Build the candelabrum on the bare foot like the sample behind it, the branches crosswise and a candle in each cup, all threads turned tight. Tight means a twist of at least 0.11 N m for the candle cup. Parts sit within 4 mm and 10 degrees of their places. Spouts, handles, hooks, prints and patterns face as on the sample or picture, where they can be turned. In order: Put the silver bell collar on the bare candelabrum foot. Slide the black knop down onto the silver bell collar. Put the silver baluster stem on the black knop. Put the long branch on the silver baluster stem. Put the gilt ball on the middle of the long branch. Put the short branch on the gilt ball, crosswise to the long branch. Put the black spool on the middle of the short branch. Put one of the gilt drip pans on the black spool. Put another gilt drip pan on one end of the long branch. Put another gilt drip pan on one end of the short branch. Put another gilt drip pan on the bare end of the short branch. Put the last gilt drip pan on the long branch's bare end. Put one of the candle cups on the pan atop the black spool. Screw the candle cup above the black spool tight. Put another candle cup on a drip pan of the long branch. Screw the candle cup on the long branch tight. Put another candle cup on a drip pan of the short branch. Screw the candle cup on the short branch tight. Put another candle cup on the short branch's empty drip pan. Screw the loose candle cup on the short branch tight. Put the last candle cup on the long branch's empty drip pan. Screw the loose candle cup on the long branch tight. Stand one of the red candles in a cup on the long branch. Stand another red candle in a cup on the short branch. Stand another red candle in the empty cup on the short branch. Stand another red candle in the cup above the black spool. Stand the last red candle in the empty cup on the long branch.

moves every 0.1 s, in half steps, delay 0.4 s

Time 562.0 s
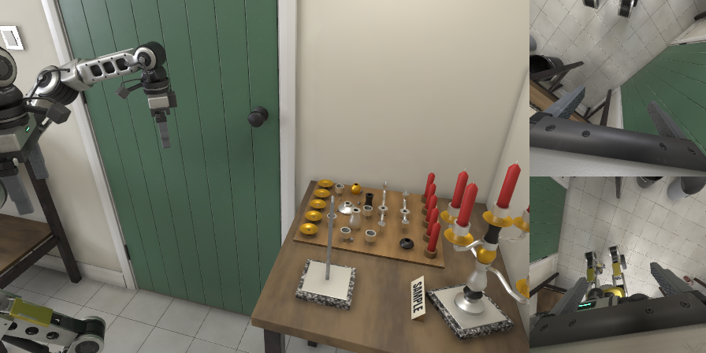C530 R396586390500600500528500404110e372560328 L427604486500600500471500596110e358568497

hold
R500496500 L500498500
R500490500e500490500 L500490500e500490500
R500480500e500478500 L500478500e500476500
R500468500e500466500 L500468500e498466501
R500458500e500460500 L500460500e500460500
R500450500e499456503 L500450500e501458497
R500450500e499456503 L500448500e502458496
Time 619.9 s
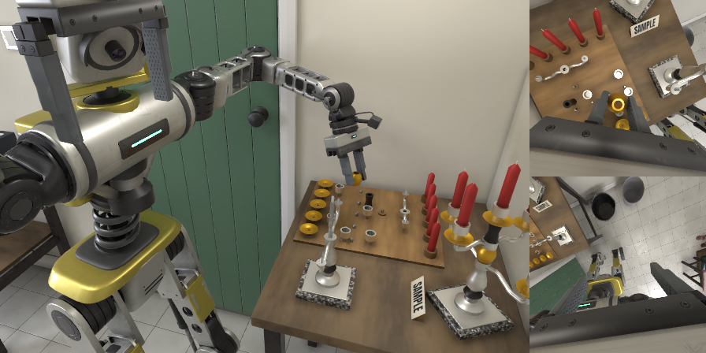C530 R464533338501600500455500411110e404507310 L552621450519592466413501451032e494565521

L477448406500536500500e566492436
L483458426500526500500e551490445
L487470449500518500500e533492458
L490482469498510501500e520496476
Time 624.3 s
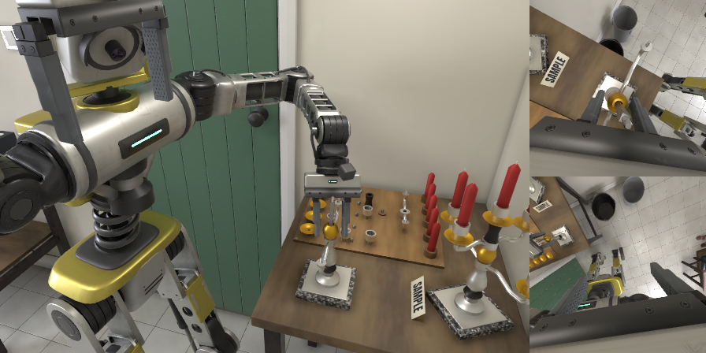C530 R464533338501600500454500411110e404507310 L530628407498592461400500505045e517574500

L549470564504494500500
L568496576504492500500
L582516583504492500500
L587532585506490501500
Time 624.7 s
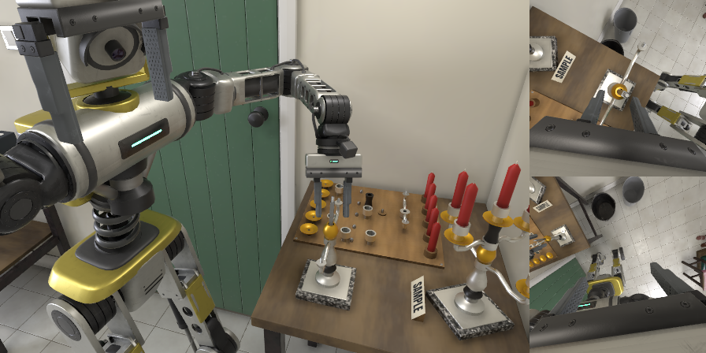C530 R464533338501600500454500411110e404507310 L531617413498592461400500505045e514570504

L590542581507490500500e496500505
L587554576507490500500e503500498
L585558572506488499497
L584564571506488499500
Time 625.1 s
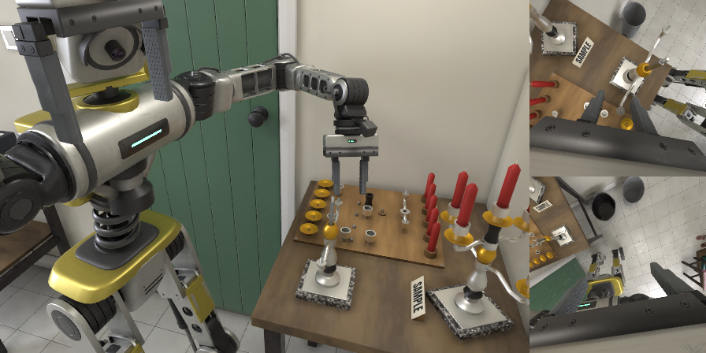C530 R464533338501600500455500411110e404507310 L547616431500593464400500499045e507568511

L583570566507490500500
L582574565507490500500
L578576562506490499496
L573574558506490499500
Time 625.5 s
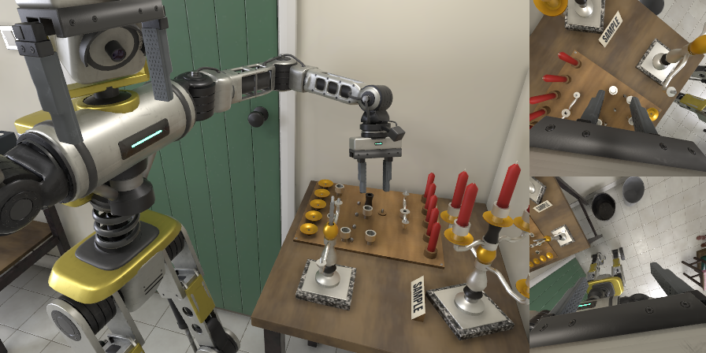C530 R464533338501600500454500411110e404507310 L565627447502595468400500491045e509570510

L566570551506492499500
L554556537504494500500
L537540526504496500500
L523524514
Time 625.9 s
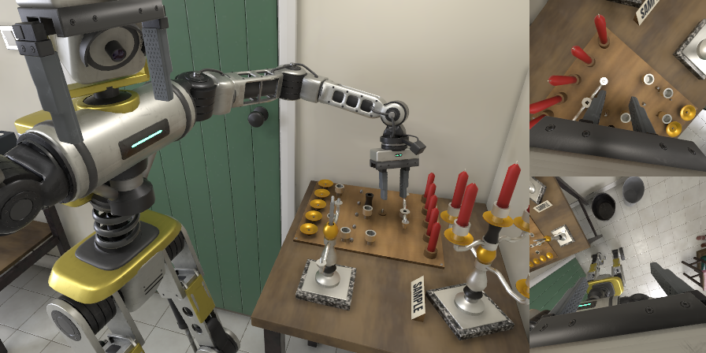C530 R464533338501600500455500411110e404507310 L581641460504596472401499485041e514574504

L514514508502498499500
L507508503
hold
hold
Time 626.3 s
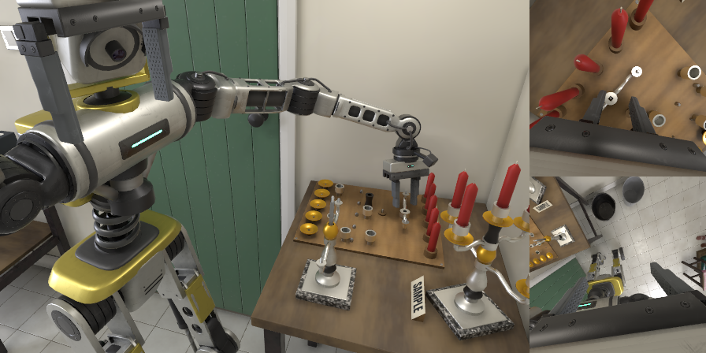C530 R464533338501600500455500411110e404507310 L592653469504597475402499480041e521580492

hold
hold
L501512502500508500500
L499522503500514500500
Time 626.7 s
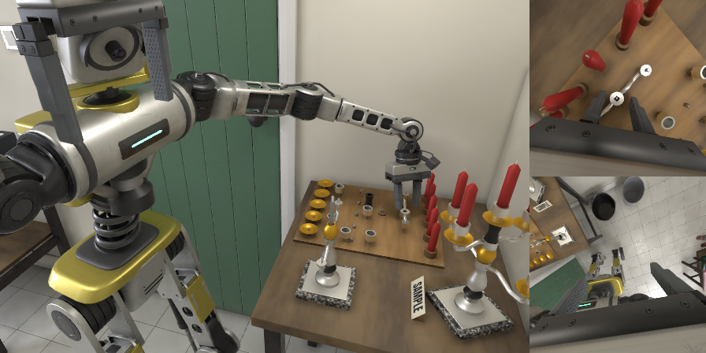C530 R464533338501600500455500411110e404507310 L594655470505597476402500480041e522582489

L498530501500512500500
L500530500
L500526500
L500518500
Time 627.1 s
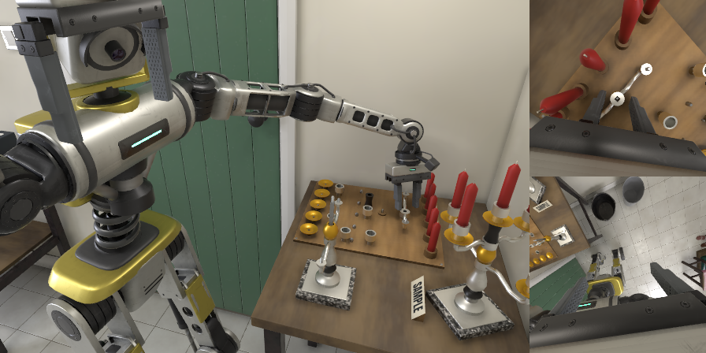C530 R464533338501600500454500411110e404507310 L594656470504597476401500483041e522582488

hold
hold
hold
L500500500500500500479
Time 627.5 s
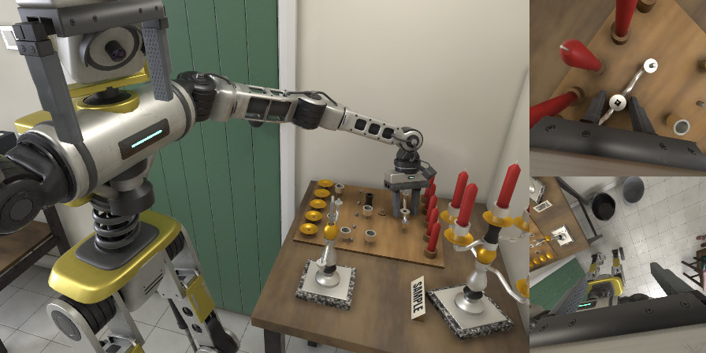C530 R464533338501600500455500411110e404507310 L594662470503597476401500487041e523586484

hold
hold
hold
hold
L500500500500500500494
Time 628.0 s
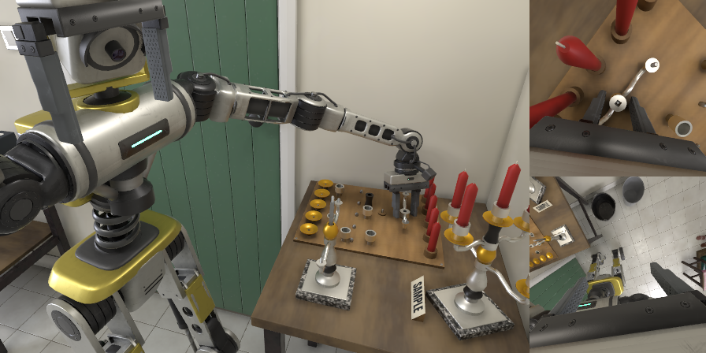C530 R464533338501600500455500411110e404507310 L594663470503597476401500487026e523586483

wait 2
L500480500
L499460498
L492444491500506500500
L480438479500516500500
L461428460500530500500
L442422444498542501500
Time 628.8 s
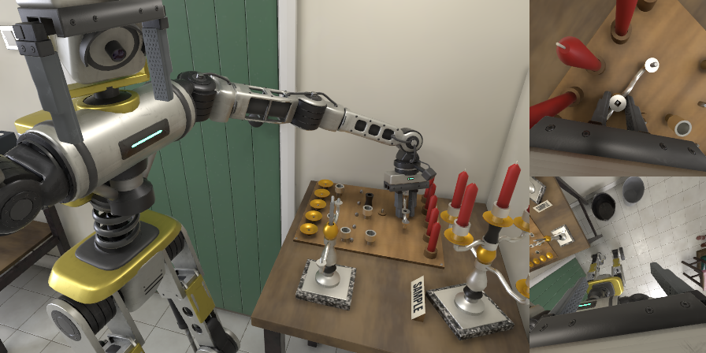C530 R464533338501600500454500411110e404507310 L594661470503597476401500487026e523585484

L431420434498550501500
L428420429498552501500
L426422426500556500500
L424422427501560502500e501476502
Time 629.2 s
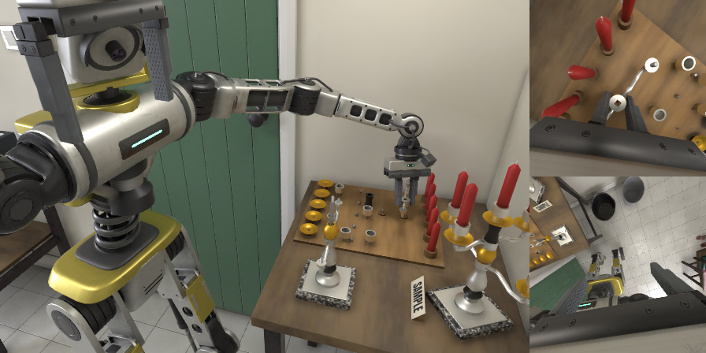C530 R464533338500600500454500411110e404507310 L589648466501597476400500499026e520578494

L424424427499560503500e507474493
L423426425498560501500
L421430424498560501500
L421430424499560503500
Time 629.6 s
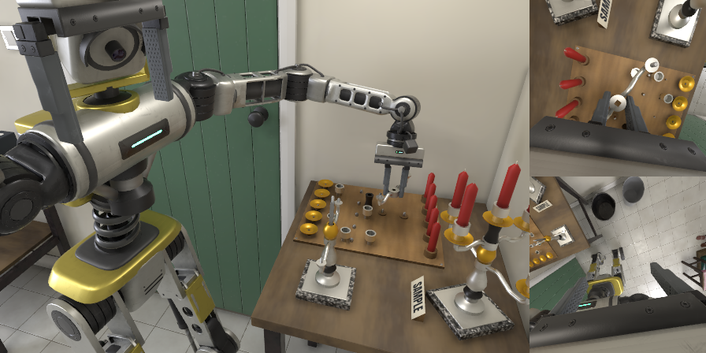C530 R464533338500600500454500411110e404507310 L574631451492597477407501536026e517572500

L421432424501558502500
L419438423500556500500
L418448424498552501500
L423460428499544503500e526482444
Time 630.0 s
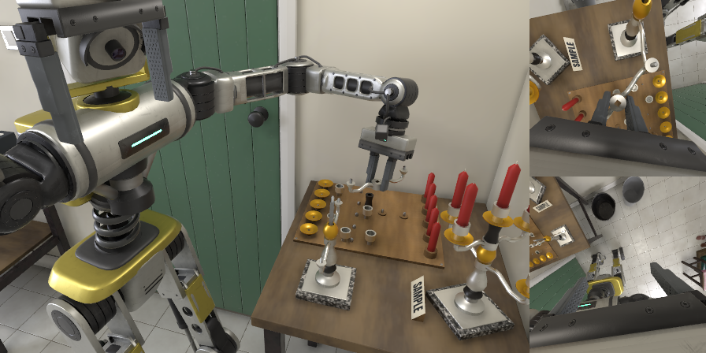C530 R464533338500600500454500411110e404507310 L558616436483597483431501573026e518568498

L438476442501534502500e519484455
L455490457500522500500
L472498473498514501500
L483500484498508501500
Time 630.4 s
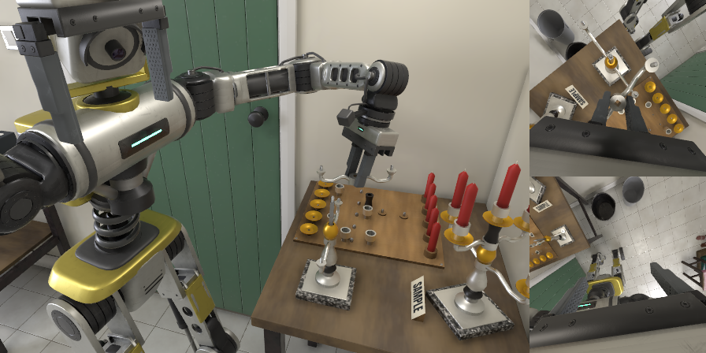C530 R464533338501600500454500411110e404507310 L540603420477597492466500594026e524564489

L491500494
L498500497
hold
hold
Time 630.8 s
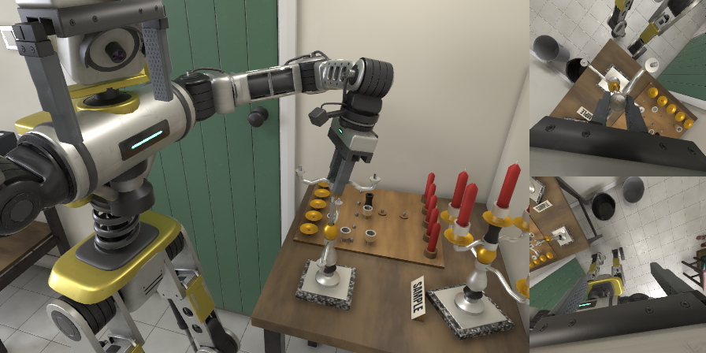C530 R464533338501600500454500411110e404508310 L530600410476597496485500599026e527562481

hold
L499508498
L498516497500502500500
L499522498
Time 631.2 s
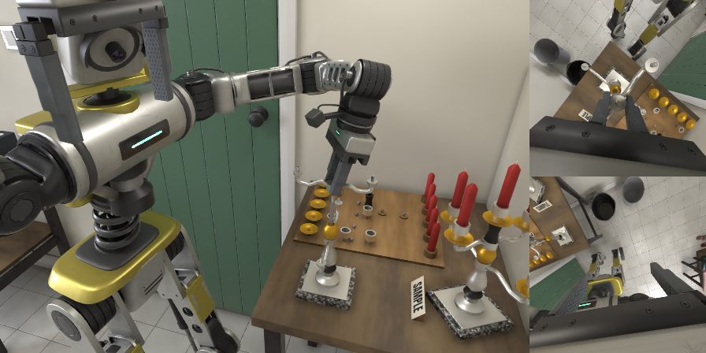C530 R464533338501600500455500411110e404508310 L529600409475597496486500599026e528562480

L500524500
L500526500
L500524500
L499514498
L499502498
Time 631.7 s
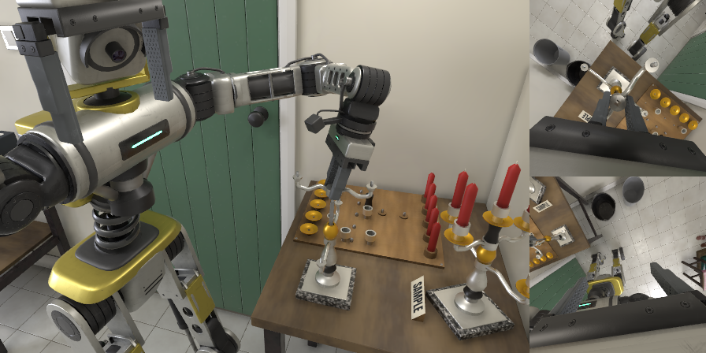C530 R464533338501600500455500411110e404508310 L528603408475597497487500599026e528564480

hold
hold
L499512498
L499528498
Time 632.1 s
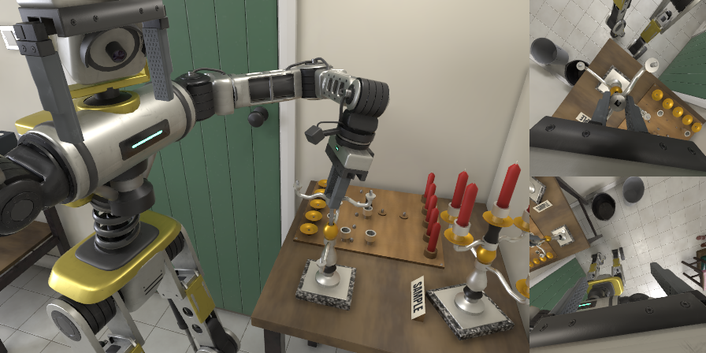C530 R464533338501600500455500411110e404508310 L529608409475597497487500599026e528566480

L498542497
L498546497
L499536498
L499524498
L498518497
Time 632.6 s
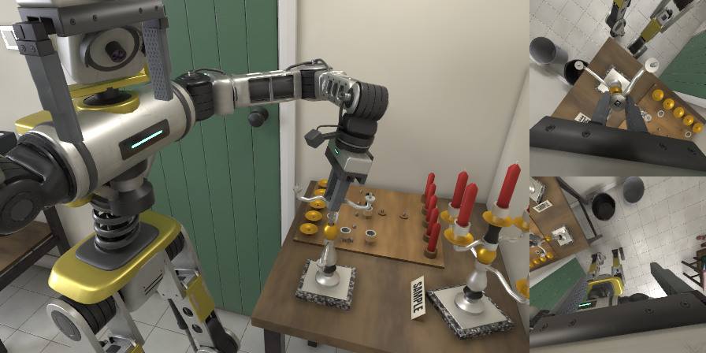C530 R464533338501600500455500411110e404508310 L529610409476597497487500599026e528567481

L500516496500500500514
L500510496
hold
hold
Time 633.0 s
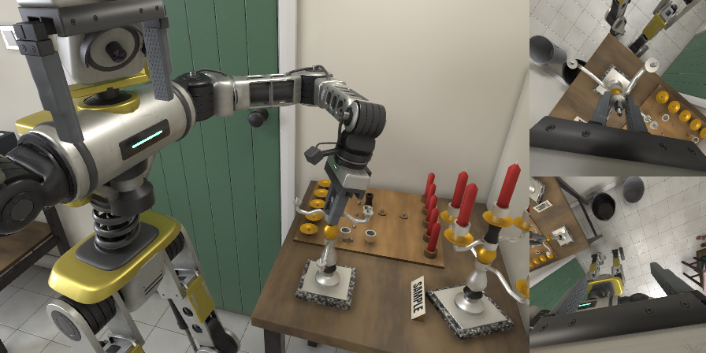C530 R464533338501600500454500411110e404508310 L529618409476597497487500599026e527570481

hold
hold
L498482501
L501464502
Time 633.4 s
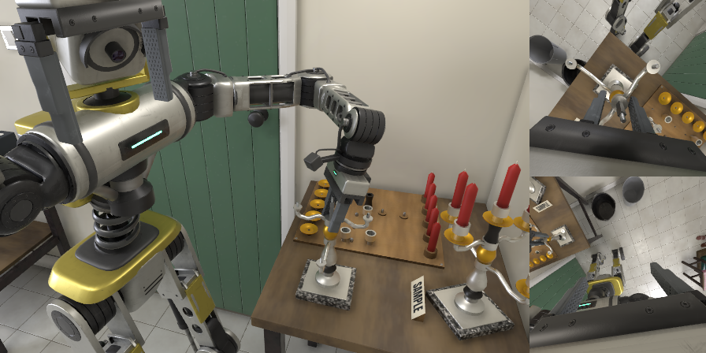C530 R464533338501600500454500411110e404508310 L528621408476597497487500599040e527571481

L519462507501500497500
L539472518501498497500
L561494538500498496500
L578514558500498493500e488492531
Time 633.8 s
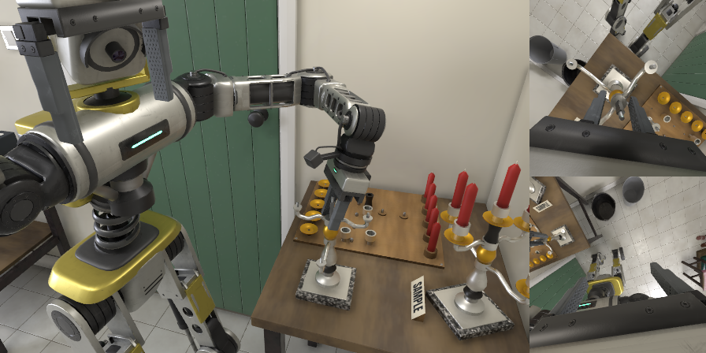C530 R464533338501600500454500411110e404508310 L528618409475597497487500599040e527571481

L581530574502498492500
L574536586503498489500
L563544595503496489500
L555546597502496487500
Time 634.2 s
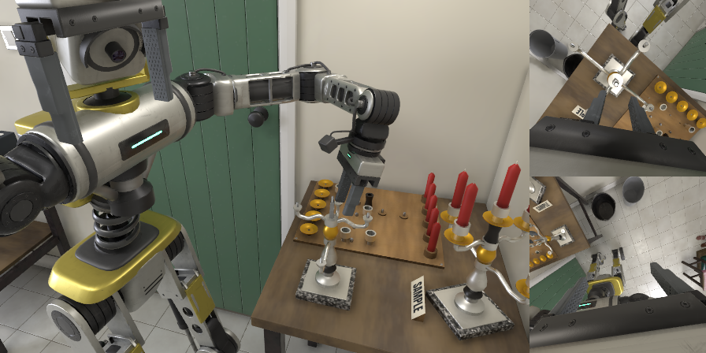C530 R464533338501600500454500411110e404508310 L538614414478598497486500599040e527568483

L548548600503496489500
L541548604503498489497
L535550606503498489500
L530550606503496489500
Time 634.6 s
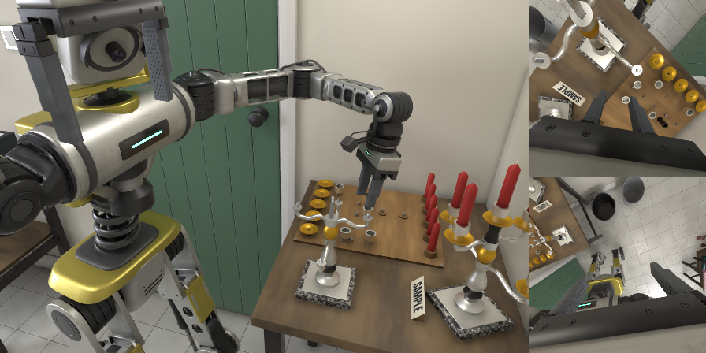C530 R464533338501600500455500411110e404508310 L554622433485599498484500599040e522569493

L527552605501496490500
L525552605501498490500
L522552597502498492500
L523548587
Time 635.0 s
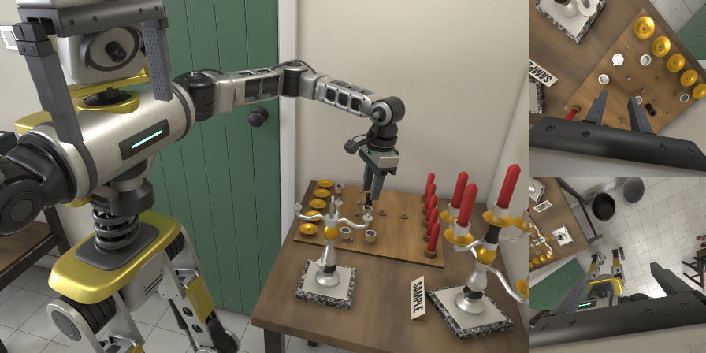C530 R464533338501600500454500411110e404508310 L562633455493600499482500598037e514571504

L521540565
L519530542
L514520522502500499500
L510512513
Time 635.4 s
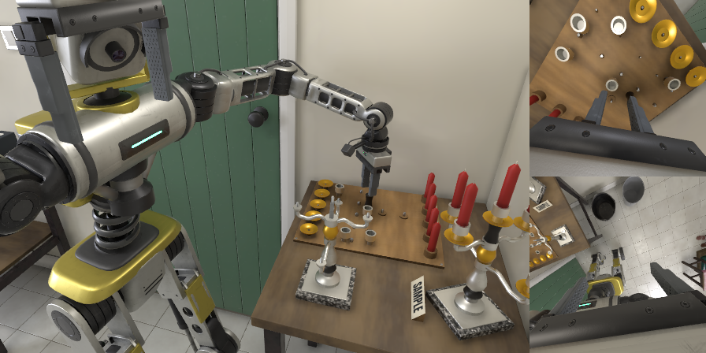C530 R464533338501600500454500411110e404508310 L567644477499600500480500598037e507572511

L504506507
L501502502
hold
hold
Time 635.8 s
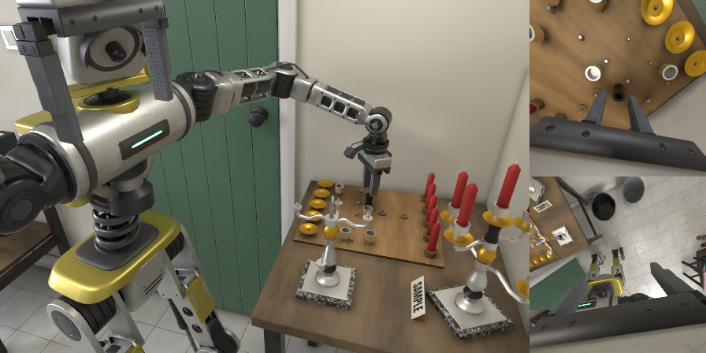C530 R464533338501600500454500411110e404508310 L571650486500600500480500598037e507573511

hold
L500518500
L500536500e506504491
L500548500e513506487
L502546499e509510488
L500536500
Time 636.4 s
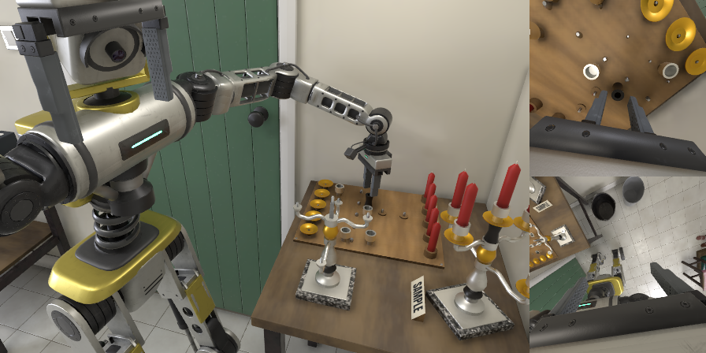C530 R464533338501600500455500411110e404508310 L571651486500600500480500598037e507573511

L498524501
L500512500
hold
hold
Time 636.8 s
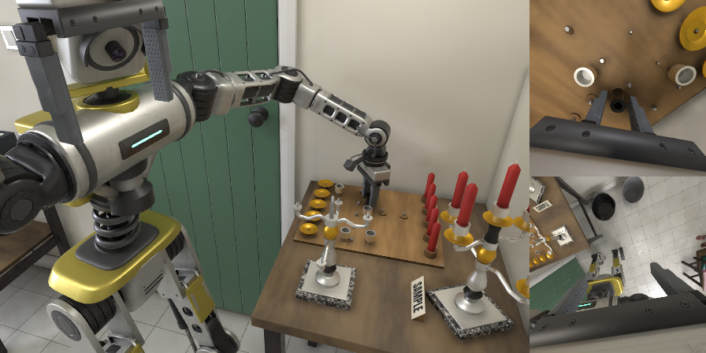C530 R464533338501600500455500411110e404508310 L571661486500600500480500598037e509575508

L500500500500500500480
hold
hold
hold
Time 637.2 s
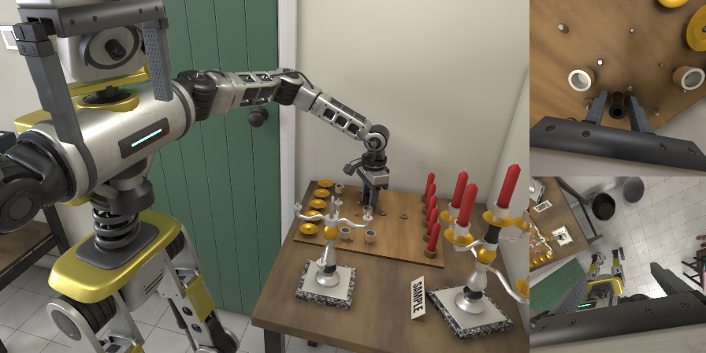C530 R464533338501600500454500411110e404507310 L571663486500600500480500598037e510577507

L500500500500500500494
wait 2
L499480498
L499458494
L492432479
L480416460
L472410442
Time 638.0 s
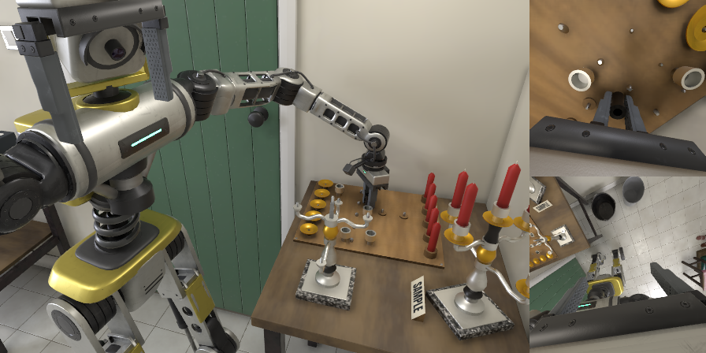C530 R464533338501600500454500411110e404507310 L571663486500600500480500598022e510577507

L466414429
L462418423
L459422417
L456426414
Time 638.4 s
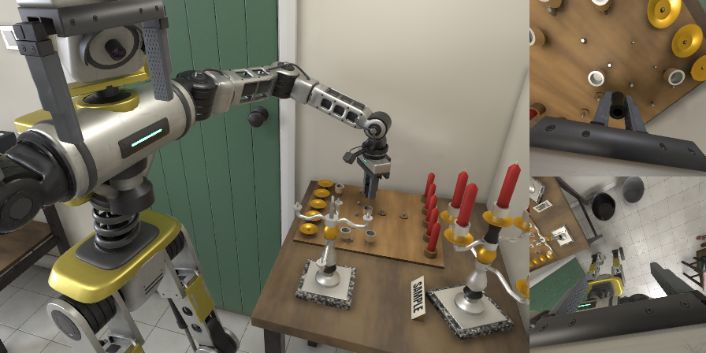C530 R464533338501600500455500411110e404507310 L569650482500600500480500598022e507572511

L455428412
L454432411
L453434409e534488467
L453438409e539484460
